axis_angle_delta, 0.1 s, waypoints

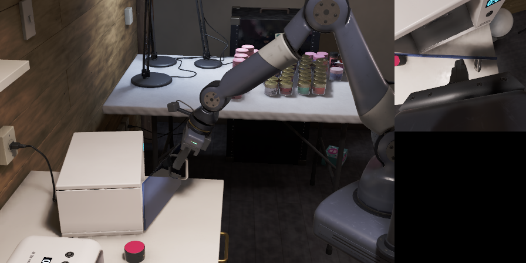R 488 338 113, 31 31 -90, 73 -68 2, 0. Camera -453 1071 764, 69 -59 -42, -65 -76 1

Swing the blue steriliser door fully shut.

position: 3.8 2.2 0.0; rotation: 0.48 -0.24 0.85 5.3; gripper: 0.0
